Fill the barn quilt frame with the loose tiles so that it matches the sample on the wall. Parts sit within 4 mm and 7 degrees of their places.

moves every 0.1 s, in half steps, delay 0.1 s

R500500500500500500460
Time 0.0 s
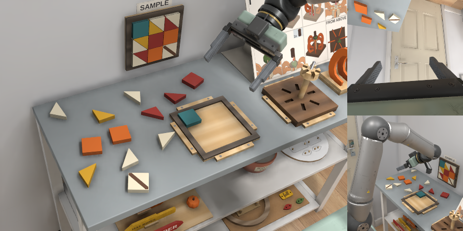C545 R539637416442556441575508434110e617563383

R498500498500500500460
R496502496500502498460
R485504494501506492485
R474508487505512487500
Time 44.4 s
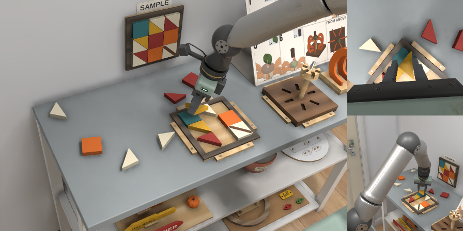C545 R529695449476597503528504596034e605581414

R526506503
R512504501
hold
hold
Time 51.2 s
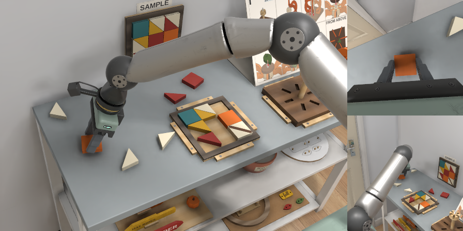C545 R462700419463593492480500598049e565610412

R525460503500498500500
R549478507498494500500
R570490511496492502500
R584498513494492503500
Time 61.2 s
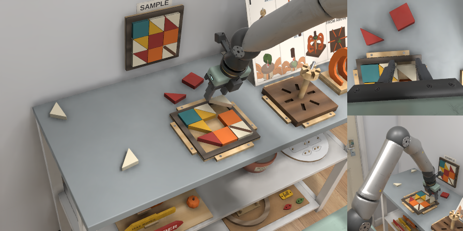C545 R545697466485595526587501549047e598577405

hold
R500500500
hold
hold
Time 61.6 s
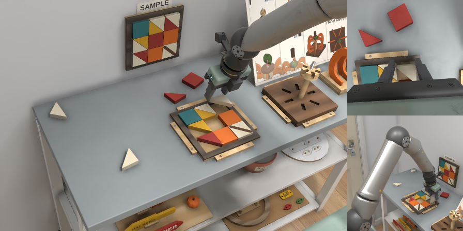C545 R545697466485595526587500549047e598577404

R498504500502500502500
R498508500
R498510500
R500510500
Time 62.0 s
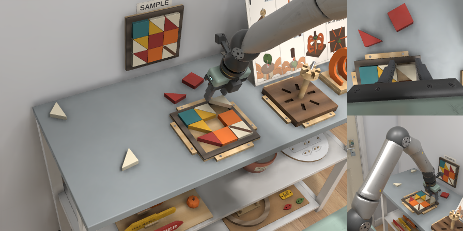C545 R545699467484595527587501549047e597578405

R500510500
R500508500
R500508500
R500506502
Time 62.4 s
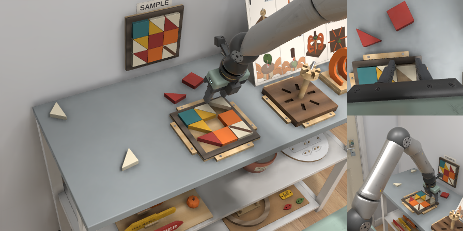C545 R544701466484595527587501549047e596579405

R500504502
R502502504
hold
R500500502500500500510
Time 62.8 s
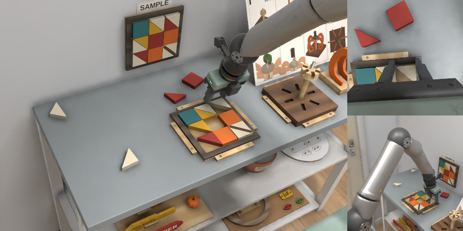C545 R545701467484595527587501549047e596579406

R500500500500500500506
hold
hold
hold
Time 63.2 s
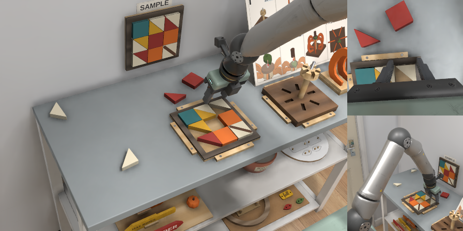C545 R545701467484595527587501549053e596579406

hold
R500486500
R498474500
R496466504502498500500
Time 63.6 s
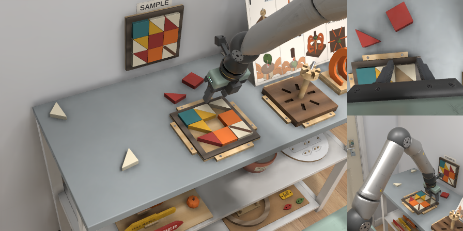C545 R545698467484595527587501549053e597578405

R493466509500496500510
R486476524500488500500
R478490541502482502500
R467498552502476502500
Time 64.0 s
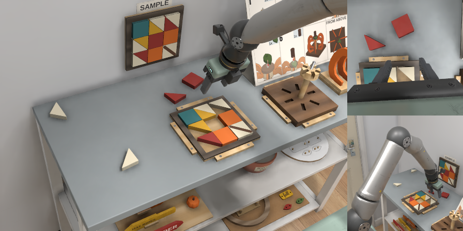C545 R542693472481595527583501556063e600578407

R464500556502472502500
R464506560502472502500
R466512558502472502500
R469518548502476504500
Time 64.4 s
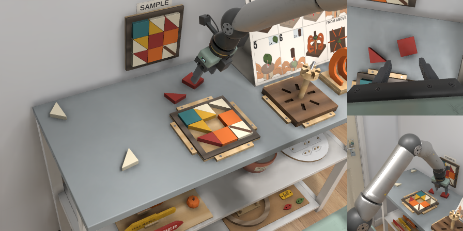C545 R535694483476594524571500570063e601584416

R476520537502482504500
R484516522502490502500
R493512511502496500500
R498506502
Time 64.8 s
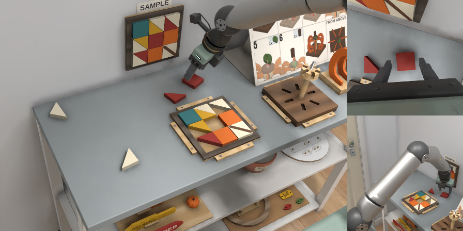C545 R530698490472594522562500578063e601592425

hold
R500500500
hold
R500502500
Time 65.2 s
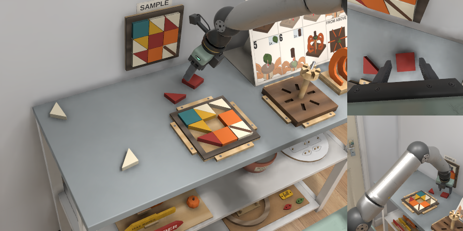C545 R530698491472593522562500578063e600593425

R498514502
R494524505498500500500
R494524505
R498518502
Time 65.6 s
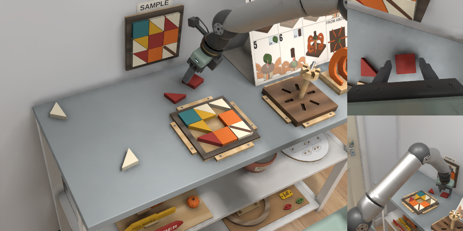C545 R529702491472594521562501578063e599596427

R500510500
hold
hold
hold
